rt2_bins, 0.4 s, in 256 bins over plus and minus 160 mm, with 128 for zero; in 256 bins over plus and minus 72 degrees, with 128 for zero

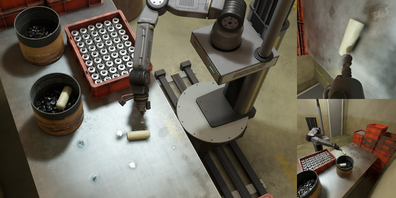R 573 210 58, 21 68 -71, 38 -72 -58, 0. Base. Camera 1014 1088 1734, -26 -49 -83, -91 41 4

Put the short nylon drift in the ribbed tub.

0 132 144 110 128 128 129 255 128 128 128
